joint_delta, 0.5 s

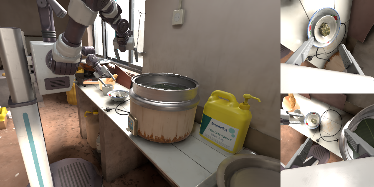R joints -9 135 39 133 -35 22 -40, 434 -158 393, 45 40 -80, 67 -74 0, 104. L joints 82 60 -76 141 -70 -24 42, 464 179 157, 51 -34 -79, 66 -43 61, 80. Torso joints 614. Camera -51 -979 516, 55 76 -34, 82 -57 4

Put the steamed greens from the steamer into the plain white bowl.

done
